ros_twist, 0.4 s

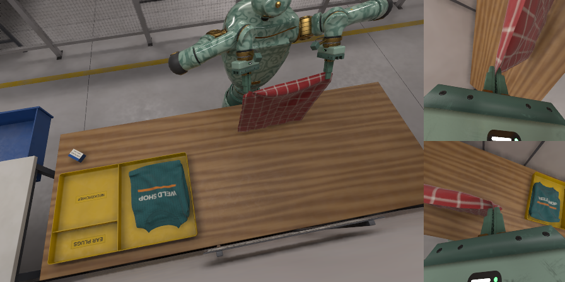R 452 -180 425, 59 0 -80, 40 -87 29, 2. L 453 176 425, 59 0 -81, -81 1 -59, 2. Base. Camera 991 -414 1137, -42 6 -91, 18 98 -3

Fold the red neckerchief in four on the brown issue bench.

right_twist: {linear: {x: 0.114, y: -0.001, z: -0.063}, angular: {x: 0.00, y: -0.06, z: 0.00}}
right_gripper: {position: 0.000}
left_twist: {linear: {x: 0.115, y: 0.001, z: -0.065}, angular: {x: -0.01, y: -0.05, z: 0.00}}
left_gripper: {position: 0.001}
cmd_vel: {linear: {x: 0.000, y: 0.000}, angular: {z: 0.000}}
